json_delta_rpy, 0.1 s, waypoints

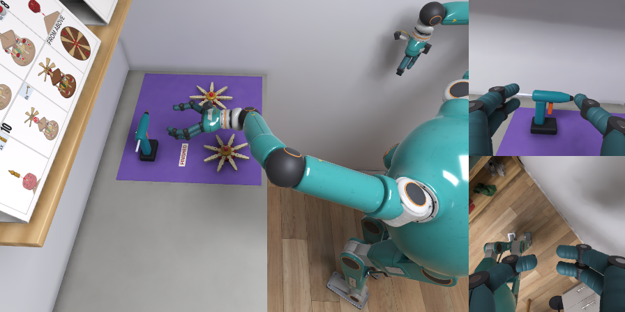R 303 -356 144, 2 0 -100, -2 -100 0, 23, tips 0 -20 129, 12 19 131, -12 19 131. L 753 371 202, 82 56 -9, 57 -82 4, 75, tips 0 47 146, 12 -46 146, -12 -45 147. Base. Camera 139 825 1067, 36 -44 -82, -78 -63 -1

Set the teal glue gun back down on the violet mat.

{"right": {"position": {"x": -0.1, "y": 0.3, "z": 0.1}, "rotation": {"roll": 0.0, "pitch": 0.1, "yaw": 0.2}, "grip": 0.19, "thumb": {"thumb_x": 0.0, "thumb_y": -0.3, "thumb_z": 0.3}, "index": {"index_x": 0.0, "index_y": 0.1, "index_z": 0.2}, "middle": {"middle_x": 0.0, "middle_y": -0.1, "middle_z": 0.1}}, "left": {"position": {"x": -2.7, "y": -1.5, "z": 5.2}, "rotation": {"roll": 0.0, "pitch": 0.0, "yaw": 0.2}, "grip": 0.59, "thumb": {"thumb_x": 0.0, "thumb_y": -0.4, "thumb_z": 0.0}, "index": {"index_x": 0.0, "index_y": -0.5, "index_z": 0.8}, "middle": {"middle_x": 0.0, "middle_y": -0.3, "middle_z": 0.0}}, "base": {"forward": -0.1, "left": 0.3, "turn_left": 0.0}}
